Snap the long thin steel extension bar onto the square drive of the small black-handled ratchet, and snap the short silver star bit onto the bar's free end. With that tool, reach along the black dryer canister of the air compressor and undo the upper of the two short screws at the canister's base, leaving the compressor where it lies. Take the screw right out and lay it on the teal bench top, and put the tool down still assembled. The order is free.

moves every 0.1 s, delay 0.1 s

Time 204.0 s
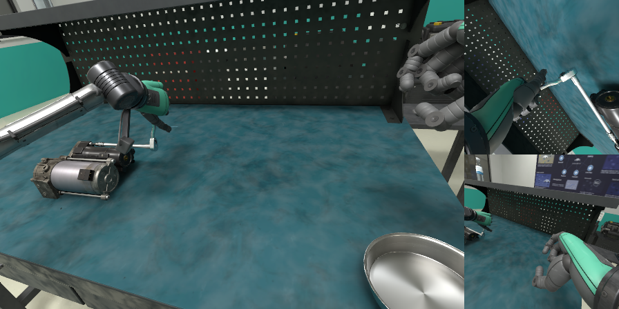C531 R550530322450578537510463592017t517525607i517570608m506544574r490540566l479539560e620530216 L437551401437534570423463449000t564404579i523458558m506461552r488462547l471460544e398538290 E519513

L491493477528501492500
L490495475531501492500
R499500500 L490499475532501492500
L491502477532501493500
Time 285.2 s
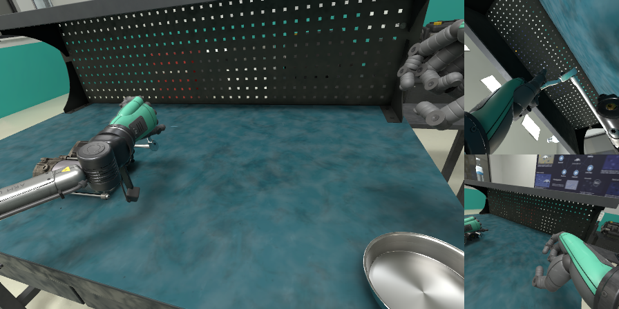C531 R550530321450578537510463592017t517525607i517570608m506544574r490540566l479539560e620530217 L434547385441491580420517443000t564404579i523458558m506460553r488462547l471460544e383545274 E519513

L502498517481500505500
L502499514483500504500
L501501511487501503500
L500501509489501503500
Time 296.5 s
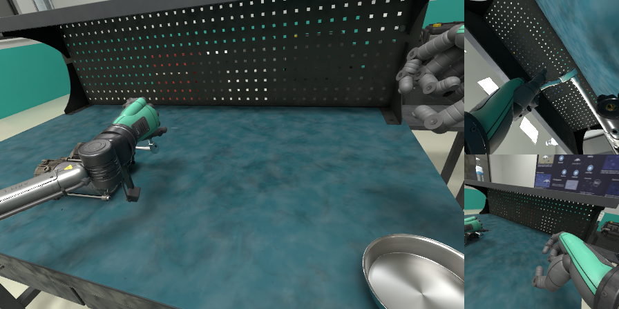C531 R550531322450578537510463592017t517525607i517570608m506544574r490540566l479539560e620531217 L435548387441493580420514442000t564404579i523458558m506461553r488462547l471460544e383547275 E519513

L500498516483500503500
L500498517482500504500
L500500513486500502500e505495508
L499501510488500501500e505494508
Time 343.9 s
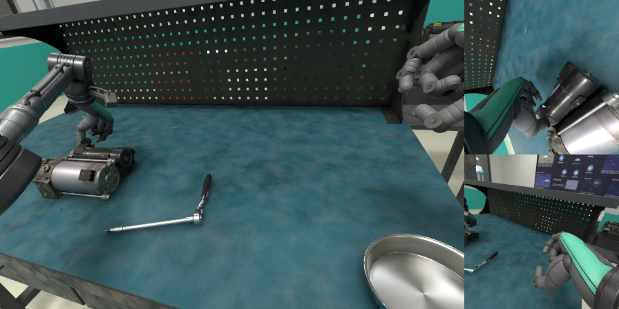C531 R550530322450578537510463592017t517525607i517570608m506544574r490540566l479539560e620531217 L396569398447582481477464410008t517469606i518436607m506457574r490460566l478461560e427530304 E519513

L497504500e507498501
L499503500
L500502500
L499499500
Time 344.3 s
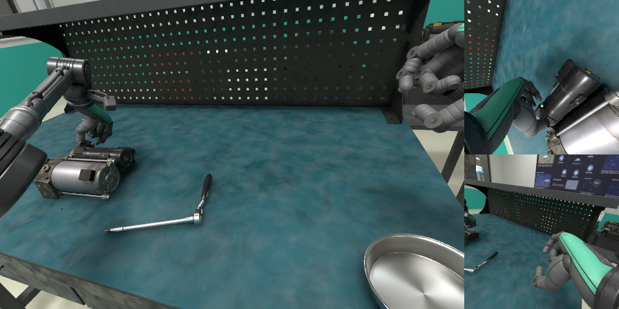C531 R550530322450578537510463592017t517525607i517570608m506544574r490540566l479539560e620531217 L395570398447583481477464410008t517470606i518436607m506457574r490460566l478461560e429530305 E519513

hold
hold
hold
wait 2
Le495504498
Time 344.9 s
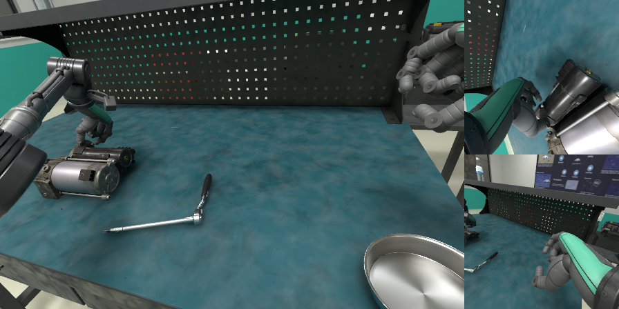C531 R550530322450578537510463592017t517525607i517570608m506544574r490540566l479539560e620531217 L395570398447582481477464409008t518469606i518436607m506457574r490460566l478461560e428530305 E519513

L499500500501500501500
L500501499502501502500
L500501499502501502500
L499502499502501502500
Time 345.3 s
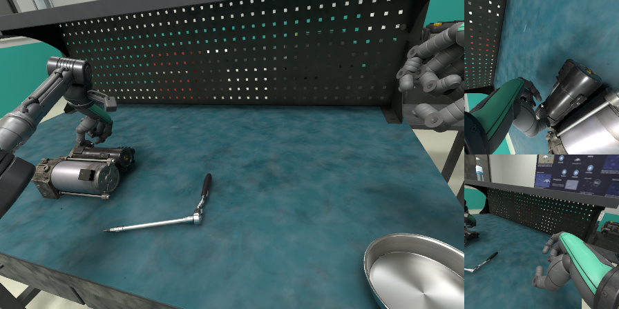C531 R550530322450578537510463592017t517525607i517570608m506544574r490540566l479539560e620531217 L395570398445582483477465409008t517469606i518436607m506457574r490460566l478461560e422535303 E519513

Lt500501501
L499502499
L500499500
hold
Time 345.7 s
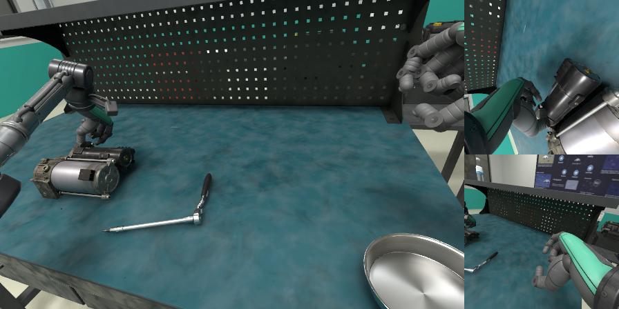C531 R550530322450578537510463592017t517525607i517570608m506544574r490540566l479539560e620531217 L395571398443581485477466409008t518470606i518436607m506457574r490460566l478461560e418537302 E519513

hold
Lt499500500
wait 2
L499500500
L499501499501501501500t498501500
L500502499
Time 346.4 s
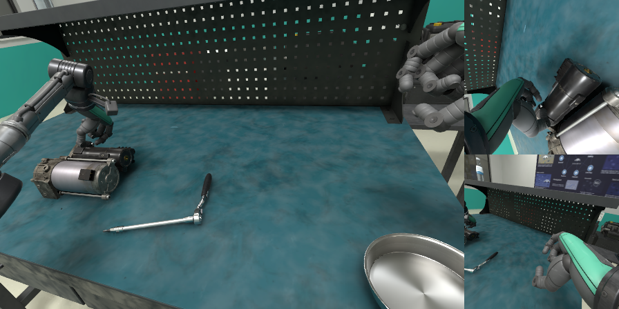C531 R550530322450578537510463592017t517525607i517570608m506544574r490540566l479539560e620531217 L395570398443581485477467409008t518470606i518436607m506457574r490460566l478461560e418537302 E519513

L499503499
L499503499
L500500500
L499499500
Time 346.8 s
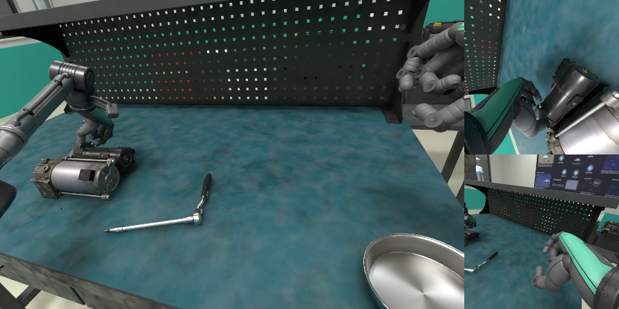C531 R550530322450578537510463592017t517525607i517570608m506544574r490540566l479539560e620531217 L395571397443581486476467409008t516470606i518436607m506457574r490460566l478461560e416539302 E519513

Lt500500501
Lt500500501
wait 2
Lt500499500i500501500
L499501500t500496500i500505500
hold
Lt500496500i501505500
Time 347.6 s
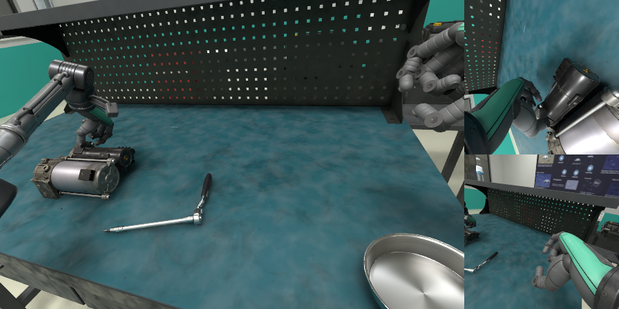C531 R550530322450578537510463592017t517525607i517570608m506544574r490540566l479539560e620531217 L395571397443581486477467409007t518469606i518437608m506457574r490460566l478461560e416538302 E519513

Li501505500
Li501505500
Lt500498500i500505500
Lt500497501i500499500
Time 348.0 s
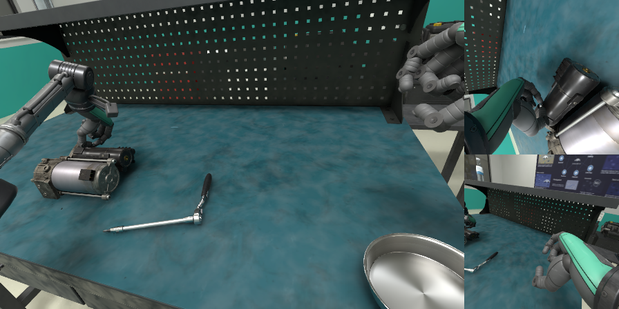C531 R550530322450578537510463592017t517525607i517570608m506544574r490540566l479539560e620531217 L395571398443581486476467409000t518465606i519443608m506457574r490460566l478461560e416538302 E519513

Lt500501500i500502499
Lt500497498i501506496m500500499r500500498l501500498
Lt501493496i502510494m501500497r500500497
Lt501491496i502510494l501500497
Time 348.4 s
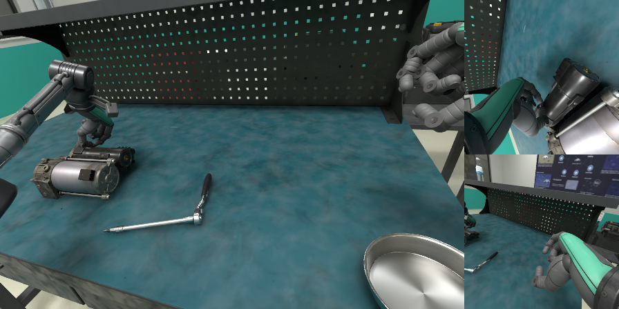C531 R550530322450578537510463592017t517525607i517570608m506544574r490540566l479539560e620531217 L395571397443581486476467409000t518465605i519445608m506457573r490460565l479461559e416538302 E519513

Lt501491496i502510495m500500497r500500497
Lt501491496m500500497r500500497l500500497
Lm500500497r500500497
Lt501491496i498509495m500500497r500500497l500500498
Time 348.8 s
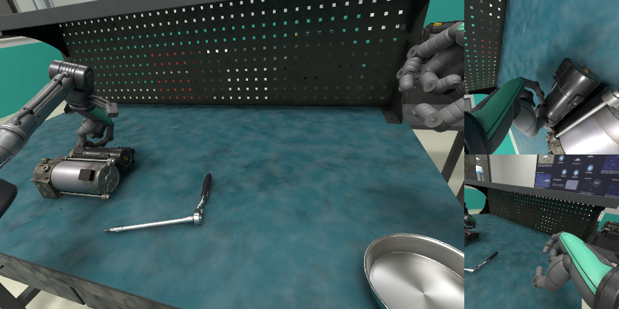C531 R550530322450578537510463592017t517525607i517570608m506544574r490540566l479539560e620531217 L395571398443581486476467409000t517463605i523447607m506457569r490460562l479460556e416538302 E519513

Lt501491496i497508496m500500497r500500497l500499498
Lm500500497l500500498
L499501499t502494497i496505497m500500499r500500499l500500499
Lt501499500i495497500m500500504r500500502l500500502
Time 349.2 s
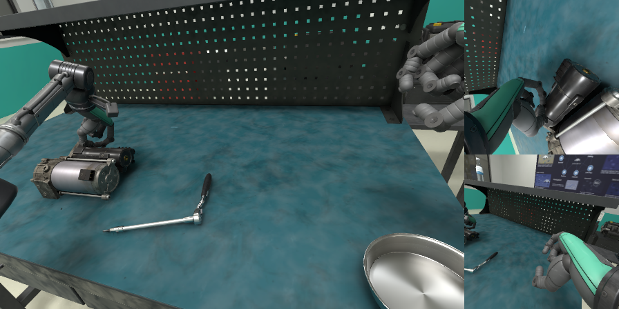C531 R550530322450578537510463592017t517525607i517570608m506544574r490540566l479539560e620531217 L395571398443581486476467409000t517462605i525449606m506457566r490460559l479460553e416538302 E519513

Lt501504502i495491501m500500506r499499505l500501504
Lt501505502i497490501m500500506
L497500502501500500500t500506502i497489501m500499505r500500504l500500502
L498500503502499499500t500507503i496489502r500500502l501500502
